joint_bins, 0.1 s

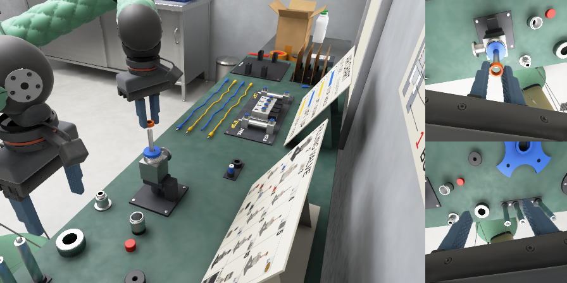R joints 139 62 -123 118 -66 90 -114, 631 -348 1032, 0 0 -100, -28 -96 0, 79. L joints 117 22 -100 100 114 -86 29, 710 -58 1019, 0 0 -100, -71 -71 0, 21. Torso joints 476. Camera 871 -671 1378, -1 83 -56, 100 4 3

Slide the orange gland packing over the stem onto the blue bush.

128 128 128 128 128 128 128 182 127 128 128 129 127 129 129 0 128
